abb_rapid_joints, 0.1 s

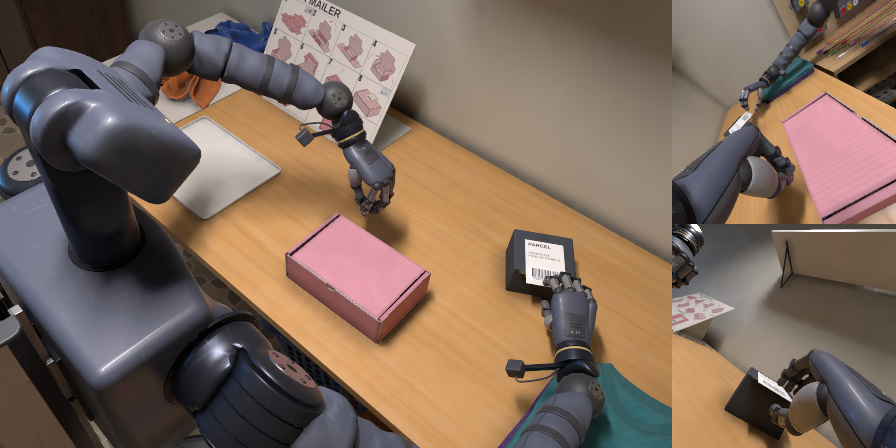R joints 35 44 -40 59 -12 38 67, 687 -299 862, 63 52 -57, 48 32 82, 26, tips 15 26 124, 21 67 125, 4 66 125, -12 65 122, -27 68 109. L joints 99 28 -120 77 -31 45 113, 567 60 907, -6 -9 -99, -6 99 -8, 0, tips 14 -40 124, 21 -49 125, 4 -53 125, -12 -51 122, -27 -53 109. Torso joints 667. Base. Camera -92 -463 1752, 51 46 -73, 70 -71 4
T_ROB_R: MoveAbsJ [35.1,43.7,-40.4,59.1,-11.7,38.1,66.6], vmax, fine, tool0;
T_ROB_R: g_MoveTo 25.8;
T_ROB_R: Set_thumb [15.4,25.5,123.9];
T_ROB_R: Set_index [20.9,66.8,125.1];
T_ROB_R: Set_middle [4.0,65.8,125.1];
T_ROB_R: Set_ring [-12.1,65.1,121.8];
T_ROB_R: Set_little [-27.2,68.3,109.4];
T_ROB_L: MoveAbsJ [99.3,28.4,-119.9,77.3,-31.5,45.4,112.8], vmax, fine, tool0;
T_ROB_L: g_MoveTo 0.0;
T_ROB_L: Set_thumb [13.8,-40.5,124.1];
T_ROB_L: Set_index [21.3,-49.0,125.1];
T_ROB_L: Set_middle [3.9,-52.6,125.2];
T_ROB_L: Set_ring [-12.4,-50.9,121.6];
T_ROB_L: Set_little [-27.2,-53.2,109.1];
Set_torso [666.6];
Set_base [0.0,0.0,0.0];

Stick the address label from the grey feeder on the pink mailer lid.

T_ROB_R: MoveAbsJ [37.0,41.7,-41.2,56.1,-12.4,38.6,66.4], vmax, fine, tool0;
T_ROB_R: g_MoveTo 19.3;
T_ROB_R: Set_thumb [15.4,28.5,123.9];
T_ROB_R: Set_index [20.9,62.8,125.1];
T_ROB_R: Set_middle [4.0,60.8,125.1];
T_ROB_R: Set_ring [-12.1,60.2,121.8];
T_ROB_R: Set_little [-27.2,63.3,109.4];
T_ROB_L: MoveAbsJ [99.3,28.4,-119.9,77.2,-31.5,45.4,112.7], vmax, fine, tool0;
T_ROB_L: Set_thumb [15.2,-44.9,122.6];
T_ROB_L: Set_index [21.3,-49.9,125.1];
T_ROB_L: Set_middle [3.9,-52.3,124.7];
T_ROB_L: Set_ring [-12.5,-50.8,121.6];
T_ROB_L: Set_little [-27.3,-53.2,109.1];
